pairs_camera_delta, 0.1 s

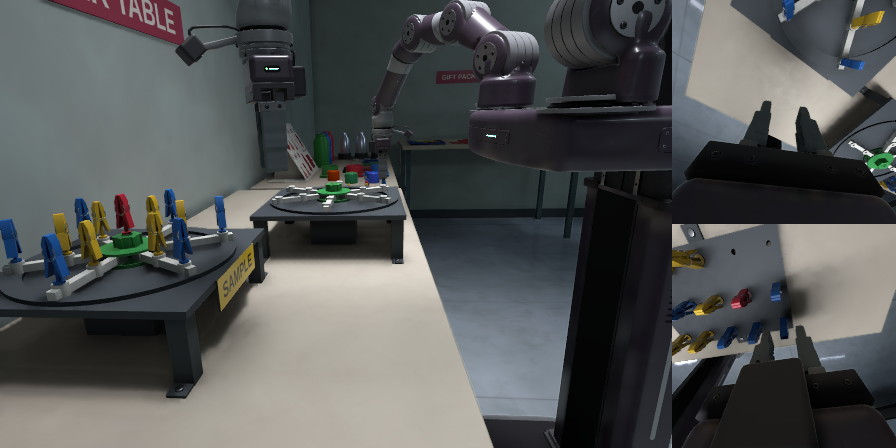R 160 -170 1365, 3 96 26, 9 -26 96, 34. L -82 -83 524, 4 96 27, -29 -24 92, 36. Base. Camera 291, -3 -96 -27

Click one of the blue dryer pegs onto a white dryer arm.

R: position x=+4 y=+24 z=+7 rotation rx=+0.1 ry=+0.1 rz=+0.1 | L: position x=+0 y=+0 z=+0 rotation rx=+0.1 ry=+0.0 rz=+0.0 | base forward=+0 left=+0 turn_left=+0.0
